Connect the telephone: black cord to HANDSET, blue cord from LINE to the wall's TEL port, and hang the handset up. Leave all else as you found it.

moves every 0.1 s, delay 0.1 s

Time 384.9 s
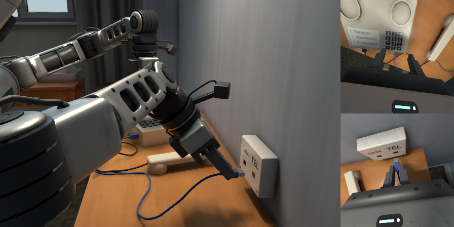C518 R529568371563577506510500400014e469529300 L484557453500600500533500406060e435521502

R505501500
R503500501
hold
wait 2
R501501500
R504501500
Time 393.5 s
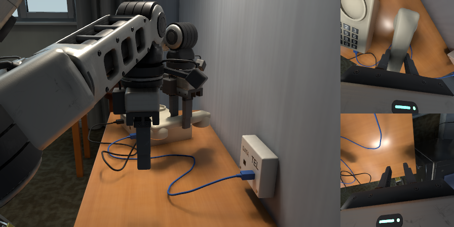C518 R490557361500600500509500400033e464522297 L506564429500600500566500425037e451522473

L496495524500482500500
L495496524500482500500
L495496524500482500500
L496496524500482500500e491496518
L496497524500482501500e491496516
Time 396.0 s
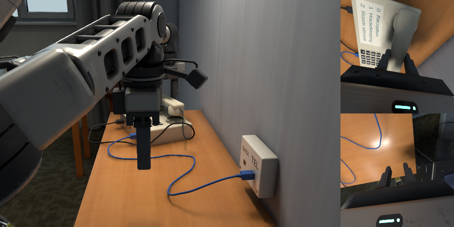C518 R490557361500600500509500400033e464522297 L498565479500600500590500544037e432523506

hold
L500501499
L500503499
L500505499
L500506500
L500507500
L500507500
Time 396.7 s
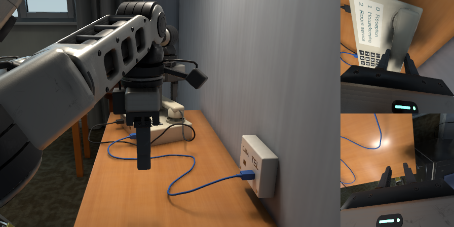C518 R490557361500600500509500400033e464522297 L498568479500600500590500544037e432525507

L500506500
L500505500
hold
L500501500
hold
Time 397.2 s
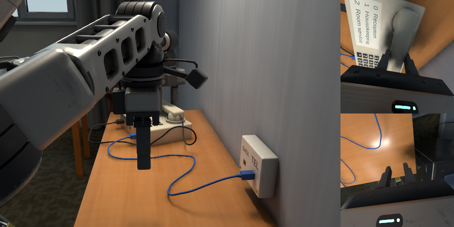C518 R490557361500600500509500400033e464522297 L498571479500600500590500544037e432526507

hold
hold
L500501500500499500523
hold
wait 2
L500495500
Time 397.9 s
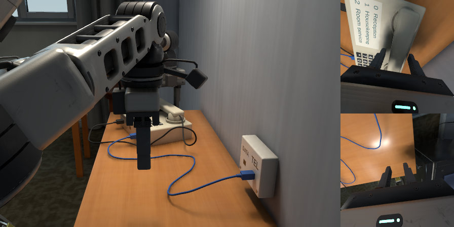C518 R490557361500600500509500400033e464522297 L498571479500600501590500545060e432526507

L500487500
L498479499
L494473499
L484471499
L471474499e480487512
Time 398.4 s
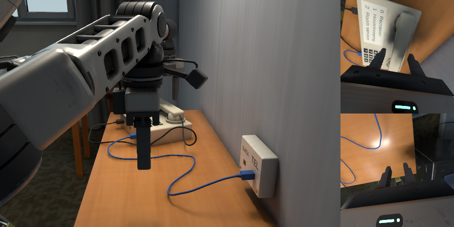C518 R490557361500600500509500400033e464522297 L494560478500600501589500545060e430521507

L464478499e473486516
L462482498e471482514
L467486498e473481510
L475490499e479487507
L485494499
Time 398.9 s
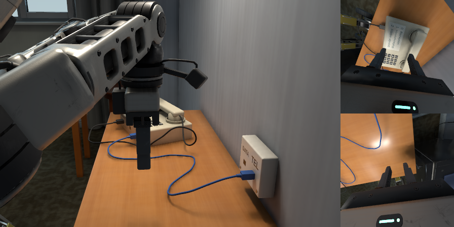C518 R490557361500600500509500400033e464522297 L477550477500600501590500545060e416513513

hold
hold
L500500500
hold
hold
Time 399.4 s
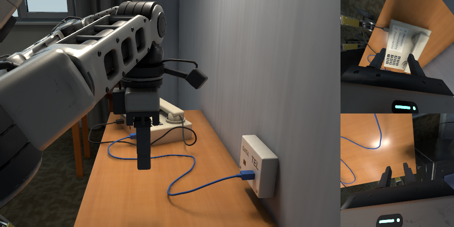C518 R490557361500600500509500400033e464522297 L475550477500600500590500545060e416512514

hold
hold
hold
hold
hold
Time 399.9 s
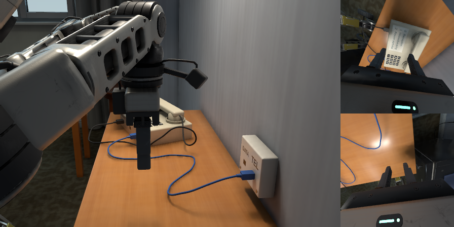C518 R490557361500600500509500400033e464522297 L475550477500600500590500545060e416512514

done
